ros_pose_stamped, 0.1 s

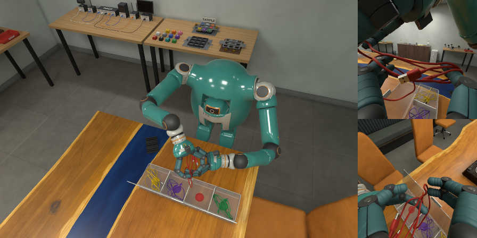R 639 51 1172, 49 61 -62, 78 -63 0, 36, tips 0 -27 130, 12 26 130, -12 26 130. L 564 -6 1131, 37 -92 7, -93 -38 -1, 98, tips 0 58 146, 12 -57 147, -12 -57 147. Base. Camera 1058 188 2017, -60 -28 -75, -37 93 -4
right_pose: {position: {x: 0.6393, y: 0.0510, z: 1.1722}, orientation: {x: -0.813, y: -0.386, z: -0.393, w: 0.190}}
right_gripper: {position: 0.0364}
right_thumb: {thumb_x: 0.0000, thumb_y: -0.0275, thumb_z: 0.1299}
right_index: {index_x: 0.0115, index_y: 0.0262, index_z: 0.1303}
right_middle: {middle_x: -0.0115, middle_y: 0.0259, middle_z: 0.1304}
left_pose: {position: {x: 0.5643, y: -0.0062, z: 1.1309}, orientation: {x: 0.564, y: -0.383, z: 0.607, w: 0.407}}
left_gripper: {position: 0.0975}
left_thumb: {thumb_x: 0.0000, thumb_y: 0.0578, thumb_z: 0.1455}
left_index: {index_x: 0.0115, index_y: -0.0568, index_z: 0.1467}
left_middle: {middle_x: -0.0115, middle_y: -0.0568, middle_z: 0.1468}
base: {forward: 0.0000, left: 0.0000, turn_left: 0.000}

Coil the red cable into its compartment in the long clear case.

right_pose: {position: {x: 0.6361, y: 0.0513, z: 1.1742}, orientation: {x: -0.812, y: -0.386, z: -0.393, w: 0.190}}
right_gripper: {position: 0.0366}
right_thumb: {thumb_x: 0.0000, thumb_y: -0.0274, thumb_z: 0.1299}
right_index: {index_x: 0.0115, index_y: 0.0261, index_z: 0.1299}
right_middle: {middle_x: -0.0115, middle_y: 0.0258, middle_z: 0.1304}
left_pose: {position: {x: 0.5643, y: -0.0062, z: 1.1310}, orientation: {x: 0.565, y: -0.383, z: 0.607, w: 0.407}}
left_gripper: {position: 0.0983}
left_thumb: {thumb_x: 0.0000, thumb_y: 0.0576, thumb_z: 0.1455}
left_index: {index_x: 0.0115, index_y: -0.0575, index_z: 0.1467}
left_middle: {middle_x: -0.0115, middle_y: -0.0565, middle_z: 0.1470}
